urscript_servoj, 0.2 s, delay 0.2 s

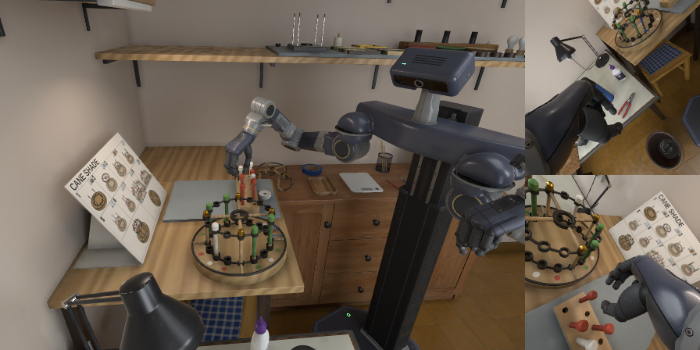R joints 81 81 -54 104 83 -89 8, 442 -370 172, 1 2 -100, 99 16 1, 28, tips 15 25 124, 24 68 125, 6 68 125, -10 40 66, -22 40 60. L joints 101 83 -30 121 126 -105 0, 248 299 232, 0 -1 -100, -82 57 0, 7, tips 15 -31 125, 15 -62 125, 6 -44 74, -10 -41 66, -21 -39 59. Torso joints 559. Base. Camera 892 497 639, -48 -76 -44, -85 52 3
servoj([1.4183, 1.4073, -0.9495, 1.8126, 1.4509, -1.5606, 0.1471]) # right
rq_move(181) # right
set_thumb([0.015, 0.025, 0.124]) # right
set_index([0.024, 0.068, 0.125]) # right
set_middle([0.006, 0.068, 0.125]) # right
set_ring([-0.010, 0.040, 0.066]) # right
set_little([-0.022, 0.040, 0.060]) # right
servoj([1.7665, 1.4561, -0.5251, 2.1180, 2.1970, -1.8378, -0.0060]) # left
rq_move(237) # left
set_thumb([0.015, -0.031, 0.125]) # left
set_index([0.015, -0.062, 0.125]) # left
set_middle([0.006, -0.044, 0.074]) # left
set_ring([-0.010, -0.041, 0.066]) # left
set_little([-0.021, -0.039, 0.059]) # left
set_torso([0.559])
set_base([0.000, 0.000, 0.0000])

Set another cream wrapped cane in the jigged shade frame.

servoj([1.6439, 1.3341, -0.8793, 1.7655, 1.5544, -1.6475, -0.1585]) # right
set_thumb([0.015, 0.026, 0.124]) # right
servoj([1.7658, 1.4550, -0.5272, 2.1191, 2.1947, -1.8371, -0.0066]) # left
set_thumb([0.015, -0.032, 0.125]) # left
set_index([0.015, -0.063, 0.125]) # left
set_middle([0.006, -0.044, 0.075]) # left
